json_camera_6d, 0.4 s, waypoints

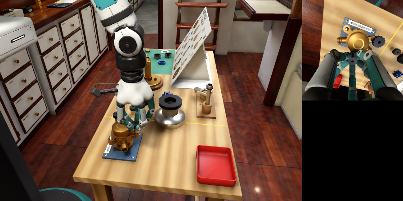R -45 65 670, 2 83 56, 69 -42 60, 21, tips 0 -19 146, 18 -6 146, 10 16 146, -11 14 147, -18 -6 146. Base. Camera 529, -2 -83 -56
{"arm": {"position": [-0.045, 0.065, 0.670], "rotation": [-0.728, -0.369, 0.578, 0.685, -0.420, 0.595], "gripper": 0.021, "thumb": [0.000, -0.019, 0.146], "index": [0.018, -0.006, 0.146], "middle": [0.010, 0.016, 0.146], "ring": [-0.011, 0.014, 0.147], "little": [-0.018, -0.006, 0.146]}, "base": [0.000, 0.000, 0.000]}

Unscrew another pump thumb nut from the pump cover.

{"arm": {"position": [-0.046, 0.064, 0.670], "rotation": [-0.995, 0.070, -0.069, -0.097, -0.554, 0.827], "gripper": 0.007, "thumb": [0.000, -0.012, 0.142], "index": [0.005, -0.002, 0.140], "middle": [0.004, 0.005, 0.140], "ring": [-0.002, 0.004, 0.139], "little": [-0.007, -0.002, 0.140]}, "base": [0.000, 0.000, 0.000]}
